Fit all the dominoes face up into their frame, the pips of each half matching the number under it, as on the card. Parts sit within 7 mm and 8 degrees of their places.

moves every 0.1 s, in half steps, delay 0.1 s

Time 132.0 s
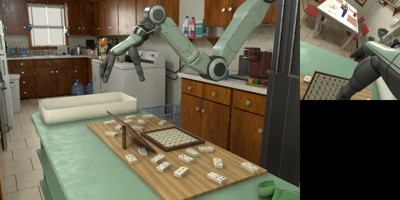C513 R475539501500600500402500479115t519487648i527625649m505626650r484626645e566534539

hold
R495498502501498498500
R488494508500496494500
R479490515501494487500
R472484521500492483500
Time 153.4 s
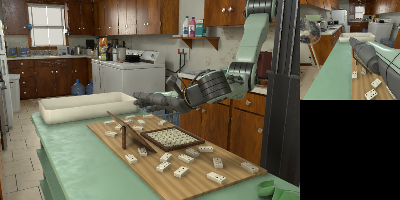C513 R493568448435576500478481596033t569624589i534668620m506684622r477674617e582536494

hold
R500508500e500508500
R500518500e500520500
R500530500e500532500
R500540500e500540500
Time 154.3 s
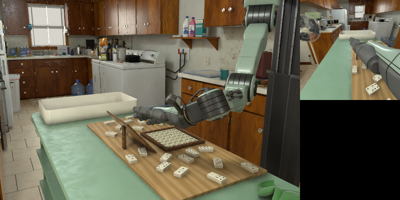C513 R493581448435576500478481596033t569624589i534668620m506684622r477674617e582548494

R500540500e500542500
R500542500e500542500
R500540500e500542500
R499540502e500542500
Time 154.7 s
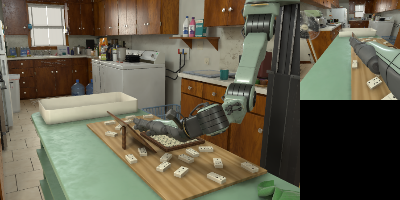C513 R493591448435576500478481596033t569624589i534668620m506684622r477674617e582557494

R499540502e500542500
R500540500e500542500
R502542501e500542500
R502536501e500540500
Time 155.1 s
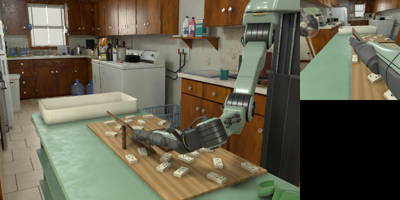C513 R493600448435576500478481596033t569624589i534668620m506684622r477674617e582567494

R500526500e500538500
R500514500e500526500
hold
hold
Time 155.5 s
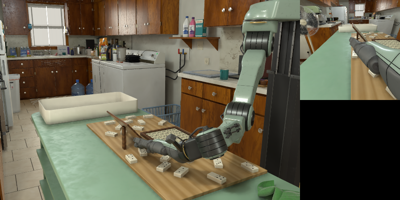C513 R493606448435576500478481596033t569624589i534668620m506684622r477674617e582575495

hold
hold
R489500506500502500500
R480500514499504502500
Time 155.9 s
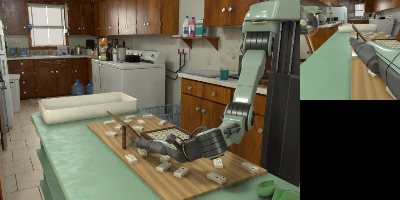C513 R493606448435576500478481596033t569624589i534668620m506684622r477674617e582574494

R476500517499506504500
R478502517499506502500
R483502517501506503500
R485504518503508503500
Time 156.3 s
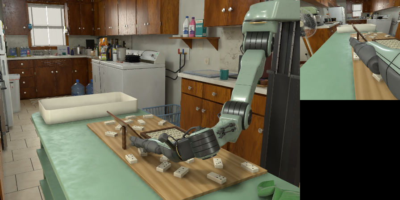C513 R488606451434575502482481597033t569624589i534668620m506684622r477674617e580573495

R479508522504514501500
R471512530504516501500
R467512541505518504500
R467512547505518504500
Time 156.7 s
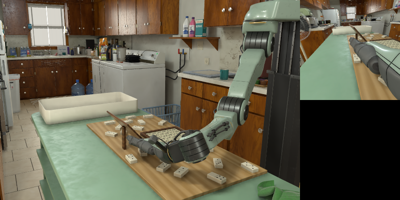C513 R483608457433573510492479597033t569624589i534668620m506684622r477674617e575568493

R469512548504516501500
R474512546504512500500
R477510543504508501500
R482508536502506501500
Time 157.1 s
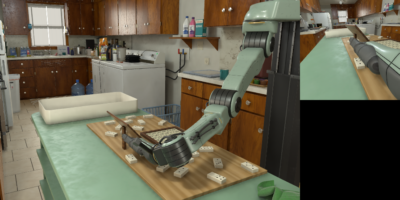C513 R476610468433572521504475597033t569624589i534668620m506684622r477674617e567560493

R490506526
R495506518
R498512510
R499514502
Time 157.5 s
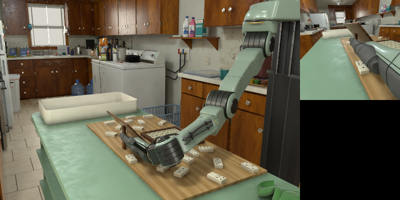C513 R474612474434571523506474596033t569624589i534668620m506684622r478674616e566563496

R504508491498498499500
R507504481496496499500r498499501
R510502474494496500500r497498502
R510498468494494500500r496497503
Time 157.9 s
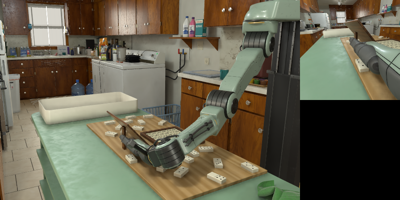C513 R474614473434572522505474597033t569624589i534668620m506684622r480676613e566563495

R514498463494494498500r496496505
R517498462493494497500r496495505
R515498461493492497500r496495506
R516498459493492497500r496494506
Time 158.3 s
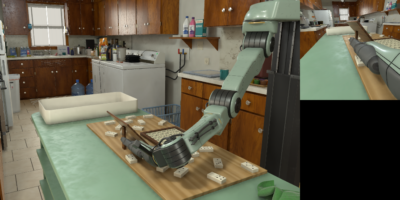C513 R477613465435574517500478597033t569624589i534668620m506684622r478676614e568562493

R519498458492494499500
R518498460492494499500r497494506
R516498459491492496500r497495506
R515498461491492496500r497494506
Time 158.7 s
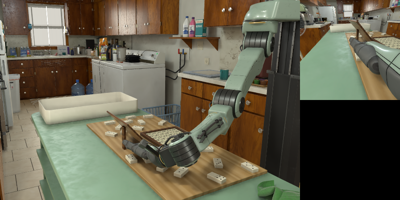C513 R481612457436576510493481598033t569624589i534668620m506684622r478674615e571561490

R514500465493494497500r497494506
R513500466493494497500
R512500470492496499500
R509500476494496500500r497496505
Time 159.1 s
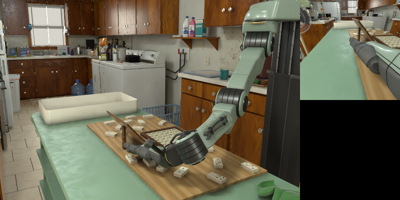C513 R484611449438578504487485598033t569624589i534668620m506684622r478673617e573559488

R504490489
R503482499r497496506
R511480489496498500500
R522480476496494499500r500500499
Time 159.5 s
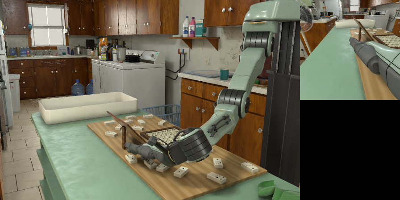C513 R485608446438579501485487598033t569624589i534668620m506684622r475670621e574561488

R528478479496490499500r502503497
R528476489496486499500r502506493
R527474498498486499500r502506493
R525458512503486497500r501504495
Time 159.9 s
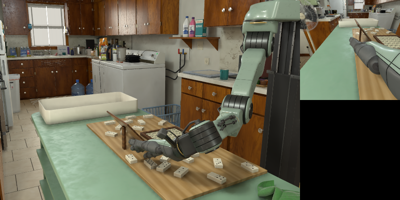C513 R491604442440580494477490597033t569624589i534668620m506684622r476671620e579567490

R524438527508488495500
R517434534509490493500
R503444536509490493500
R494458532508490497500
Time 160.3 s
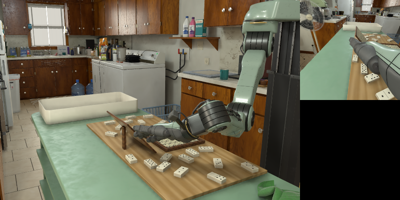C513 R496592446444582492467487594033t569624589i534668620m506684622r477673618e583575495

R489470524504490500500
R490482515502494501500r500502497
R495494507500498500500
R500500500
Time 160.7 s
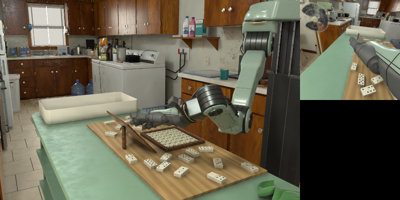C513 R495585452446584491461484591033t569624589i534668620m506683622r477673618e582578498

Rr500502498
Rr500503497
R505506493499502502500
R511514483496502505500r500502497
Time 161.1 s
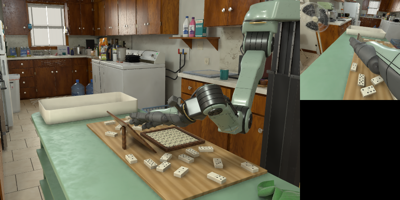C513 R495585452446584491460485591033t569624589i534668620m506683622r478674617e582578498

R516524470491502507500
R517534462488502508500
R498538471492500505500r499502497
R469540490497498497500r499502497
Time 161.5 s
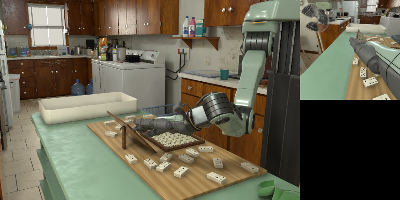C513 R498590445442580487463488592033t569624589i534668620m506683622r478673618e585578497

R448538506503500493500r500502497
R444536512507504494500r500503496
R453534512507510498500
R466534506505514504500
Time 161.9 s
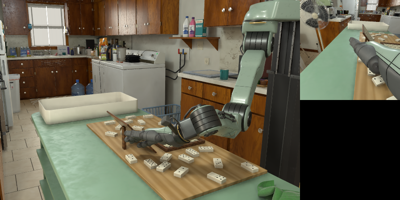C513 R488599445444582489464488592033t569624589i534668620m506684622r478671620e580575496

R470530512503514508500
R468526526502510505500
R468524537501506503500
R470520538
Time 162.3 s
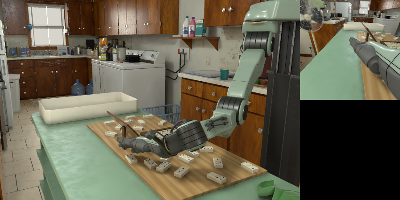C513 R480606449440580497473483595033t569624589i534668620m506683622r478672619e574568494

R475516531
R483510521
R490510513
R495514507
